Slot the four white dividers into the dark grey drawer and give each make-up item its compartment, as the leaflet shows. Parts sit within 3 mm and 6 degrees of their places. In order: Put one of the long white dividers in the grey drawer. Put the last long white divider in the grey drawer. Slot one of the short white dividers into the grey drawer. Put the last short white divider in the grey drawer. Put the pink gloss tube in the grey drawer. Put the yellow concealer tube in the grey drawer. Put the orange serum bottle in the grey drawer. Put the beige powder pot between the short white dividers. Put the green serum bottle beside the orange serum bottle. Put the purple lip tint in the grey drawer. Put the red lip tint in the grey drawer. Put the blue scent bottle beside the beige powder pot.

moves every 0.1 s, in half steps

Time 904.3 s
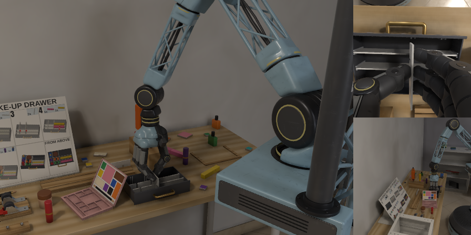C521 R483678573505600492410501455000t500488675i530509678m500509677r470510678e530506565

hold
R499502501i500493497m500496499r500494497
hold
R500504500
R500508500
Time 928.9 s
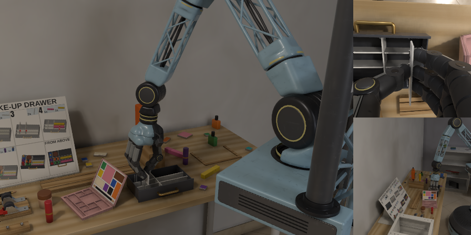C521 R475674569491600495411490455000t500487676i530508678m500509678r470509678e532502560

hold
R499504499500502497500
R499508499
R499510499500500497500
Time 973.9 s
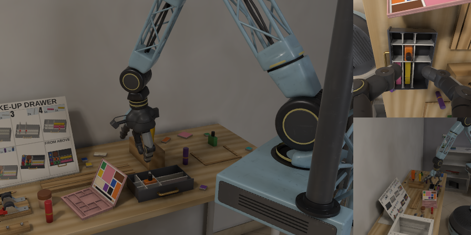C521 R474657569507599511455493589035t500470676i530624657m500528678r470622659e522491529

R401500471491498513500t500488500m500512500
R393516468491498516500t500490500m500509500
R390522468491498516500
R390524468491498516500
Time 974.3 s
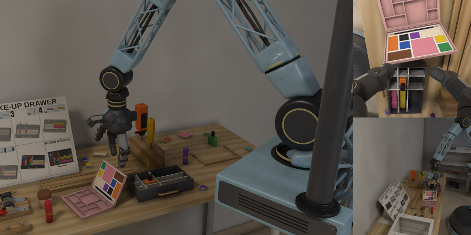C521 R451659562497600505454495589058t500458676i530624657m500540678r470622659e517496533

R390524468491500516500
R390524466489500517500
R389524467491498519500
R391524470491498519500
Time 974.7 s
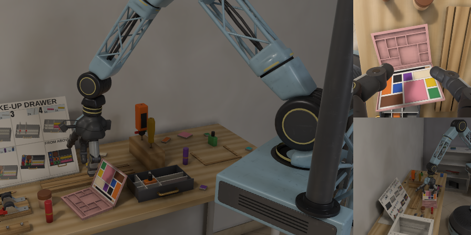C521 R428664555487599498454496589060t500457676i530624657m500541678r470622659e508505538

R394522470491500519500
R401520471492500517500
R411518475492500514500
R426518477493500513500e475542526
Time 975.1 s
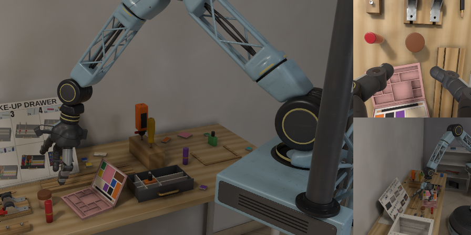C521 R406667548477597492454497589060t500457676i530624657m500541678r470622659e500515542

R443518485495500512500
R459518489497500509500
R476516494
R490516496
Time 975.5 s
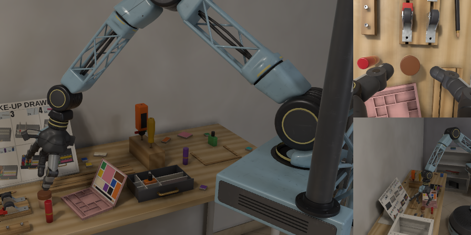C521 R397671546472595489454496589060t500457676i530624657m500541678r470622659e496521544

R499508501499500501500
R501502501
hold
hold
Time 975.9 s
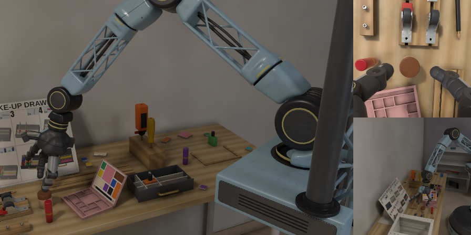C521 R396672546471595489454497589060t500457676i530624657m500541678r470622659e495522545

R501514499
R503528497
R504536496
R503536497t500502500m500498500r500503497
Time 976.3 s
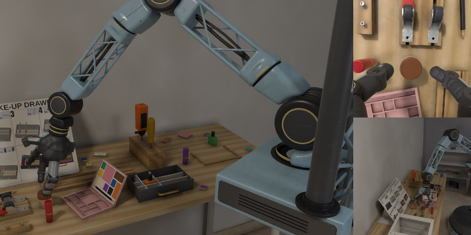C521 R397676545471595489454497589060t500457676i530624657m500541678r470622659e494525546

R503532500t500505500m500495500
R501528501t500509500m500491500
R500522500t500511500m500489500r500503497
R500514500t500508500m500493500
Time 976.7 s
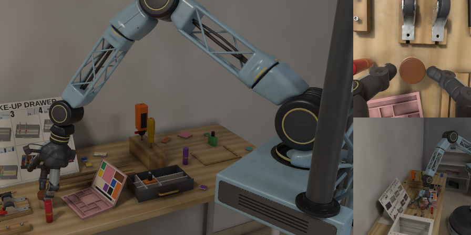C521 R397683545471595489454497589046t500464676i530624657m500533678r470621660e491529547

Rt500504499i500499501m500495499r500502498
Rt500505499i500494505m500491498r500499501
Rt500506498i500493506m500490497r500495504
Rt500507498i500492506m500489497r500492506
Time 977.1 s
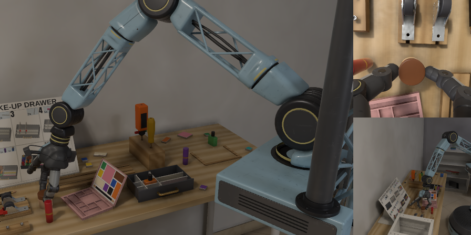C521 R397684545471595489454497589040t500467676i530621660m500530678r470619662e491529547

R501496499i500492506r500492506
R500482500i500492506r500492506
R500462500i500492505r500492505
R500436500i500492505r500494504
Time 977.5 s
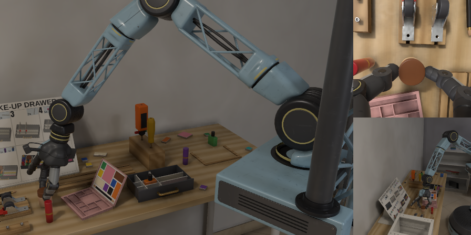C521 R397680545471595489454497589039t500467675i530611668m500530678r470609669e493527546

R503420500i500492505r500498501
R513420507500506500500i500492505r500497502
R529436513500514497500i500492505
R550454522500526494500
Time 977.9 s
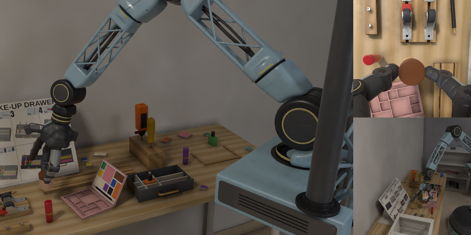C521 R400665547471595490459497591039t500467675i530601674m500530678r470605672e500515542

R570468530498536493500
R589472539500546492500
R602472546500554492500
R605470546501556493500
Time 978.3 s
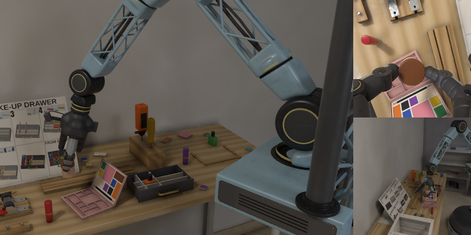C521 R418658554474597499490499599039t500467675i530598675m500530678r470603673e508503534

R606472547503556494500
R605472546503556497500
R605472546503556497500
R606470547503556497500
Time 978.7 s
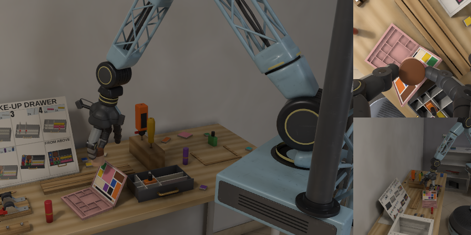C521 R441652565478597510531498595039t500467675i530598675m500530678r470603673e517493524

R605472546504556498500
R599474543504552501500
R592476542506548503500
R582478538506544503500
